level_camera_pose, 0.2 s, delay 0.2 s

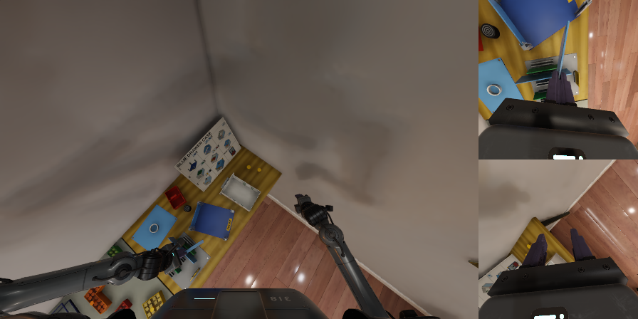R 311 847 100, 9 93 36, 26 33 -91, 48. L -259 838 -132, 21 98 2, 55 -11 -83, 2. Base. Head 0 69. Camera 1846, 0 93 36, 100 0 0
R578712275509593536526533409048 L435709217521598502555489417002 B500500500 E500500

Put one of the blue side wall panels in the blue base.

L450711231540591491493494400000
